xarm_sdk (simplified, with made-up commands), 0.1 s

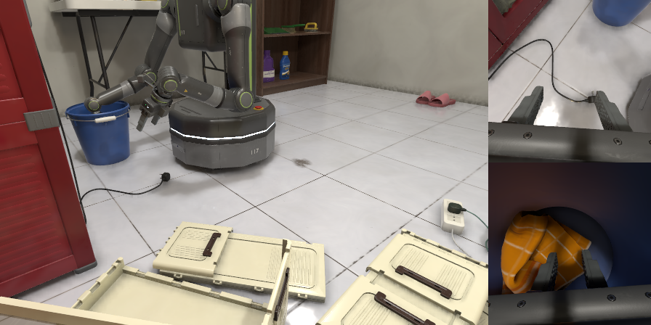R 507 -291 75, -5 9 -99, 96 29 -2, 32. L 443 172 290, 27 -52 -81, -88 -47 0, 70. Camera 820 1244 634, -55 -72 -42, -79 61 -1
right.set_servo_cartesian([506.5, -291.4, 75.2, -178.6, -5.6, 106.8])
right.set_gripper_position(248)
left.set_servo_cartesian([443.0, 171.6, 290.3, 179.8, -35.6, -62.0])
left.set_gripper_position(539)

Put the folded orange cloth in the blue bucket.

right.set_servo_cartesian([507.2, -289.5, 63.3, -180.3, -6.6, 119.0])
left.set_servo_cartesian([443.0, 171.7, 290.1, 179.7, -35.6, -62.0])
